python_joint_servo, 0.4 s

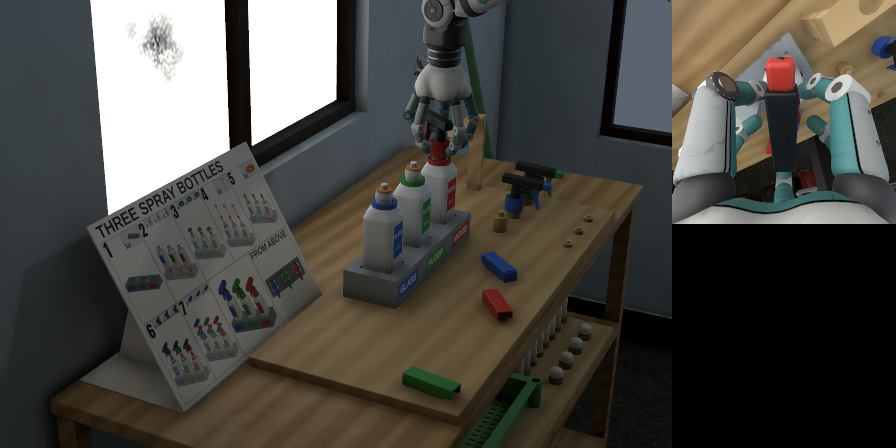R joints 13 40 78 0 62 168, 677 -138 220, 0 0 -100, -100 2 0, 58, tips 0 -37 146, 34 -11 147, 21 30 146, -22 31 146, -33 -11 146. Torso joints 674. Base. Camera -51 1645 882, 43 -81 -40, -88 -47 1
arm.servo_j([0.221, 0.691, 1.368, -0.002, 1.081, 2.938])
arm.gripper.move(0.058)
arm.move_thumb(0.000, -0.037, 0.146)
arm.move_index(0.034, -0.011, 0.147)
arm.move_middle(0.021, 0.030, 0.146)
arm.move_ring(-0.022, 0.031, 0.146)
arm.move_little(-0.033, -0.011, 0.146)
torso.move(0.674)
base.move(0.000, 0.000, 0.000)

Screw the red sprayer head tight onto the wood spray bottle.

arm.servo_j([0.220, 0.683, 1.372, -0.002, 1.083, 2.938])
arm.move_index(0.035, -0.011, 0.147)
arm.move_middle(0.022, 0.030, 0.146)
arm.move_ring(-0.021, 0.030, 0.146)
arm.move_little(-0.035, -0.011, 0.146)
